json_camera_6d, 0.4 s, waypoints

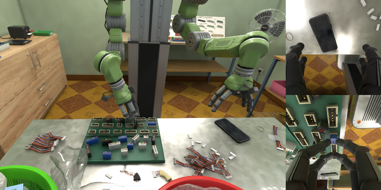R -41 86 709, 36 80 48, -3 -50 86, 8, tips 18 -12 146, 18 13 146, -18 6 146, -18 -6 146. L 363 49 671, -4 86 52, -100 -1 -6, 126, tips 18 74 147, 18 -74 147, -18 -74 147, -18 74 147. Base. Camera 490, 4 -86 -51
{"right": {"position": [-0.041, 0.086, 0.709], "rotation": [-0.932, 0.327, 0.157, -0.031, -0.504, 0.863], "gripper": 0.008, "thumb": [0.018, -0.012, 0.146], "index": [0.018, 0.013, 0.146], "middle": [-0.018, 0.006, 0.146], "ring": [-0.018, -0.006, 0.146]}, "left": {"position": [0.363, 0.049, 0.671], "rotation": [0.049, 0.518, -0.854, -0.998, -0.010, -0.063], "gripper": 0.126, "thumb": [0.018, 0.074, 0.147], "index": [0.018, -0.074, 0.147], "middle": [-0.018, -0.074, 0.147], "ring": [-0.018, 0.074, 0.147]}, "base": [0.000, 0.000, 0.000]}

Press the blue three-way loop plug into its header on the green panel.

{"right": {"position": [-0.041, 0.085, 0.709], "rotation": [-0.932, 0.327, 0.156, -0.031, -0.501, 0.865], "gripper": 0.015, "thumb": [0.018, -0.016, 0.146], "index": [0.018, 0.017, 0.146], "middle": [-0.018, 0.010, 0.145], "ring": [-0.018, -0.010, 0.145]}, "left": {"position": [0.363, 0.049, 0.671], "rotation": [0.049, 0.517, -0.854, -0.998, -0.010, -0.063], "gripper": 0.126, "thumb": [0.018, 0.074, 0.147], "index": [0.018, -0.074, 0.147], "middle": [-0.018, -0.074, 0.147], "ring": [-0.018, 0.074, 0.147]}, "base": [-0.001, 0.000, 0.000]}
